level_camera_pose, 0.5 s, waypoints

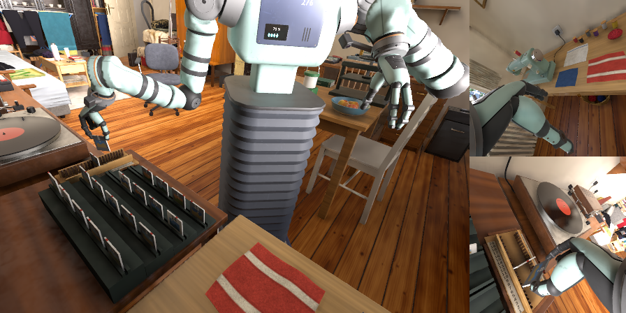R -378 339 617, 15 99 -5, -94 16 32, 30, tips 13 11 104, 13 69 105, 5 38 53. L 313 157 462, 0 100 0, -13 0 99, 81, tips 13 10 103, 18 -89 104, 3 -90 105. Base. Camera 1217, 4 52 85, 100 -7 0
R406585404515599495406516532030t500500500i500500500m500500500 L578539366500600500487500599081t500500500i500500500m500500500 B500500500

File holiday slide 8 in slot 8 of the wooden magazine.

R404585406512599492423514563015t501508499i501492499 L578539365
